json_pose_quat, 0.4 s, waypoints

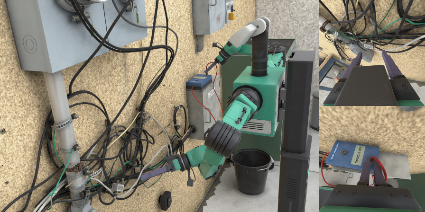R 469 -568 1000, 72 4 -70, 5 -100 0, 9. L 384 404 857, 78 58 -24, 38 -73 -57, 60. Camera -192 1306 1550, 44 -82 -36, -89 -45 -8
{"right": {"position": [0.469, -0.568, 1.000], "rotation": [0.011, -0.921, -0.023, -0.389], "gripper": 0.009}, "left": {"position": [0.384, 0.404, 0.857], "rotation": [0.365, -0.786, -0.008, -0.499], "gripper": 0.060}}

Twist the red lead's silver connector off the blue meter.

{"right": {"position": [0.469, -0.568, 1.003], "rotation": [0.056, -0.910, -0.135, -0.389], "gripper": 0.006}, "left": {"position": [0.385, 0.403, 0.857], "rotation": [0.366, -0.786, -0.008, -0.498]}}
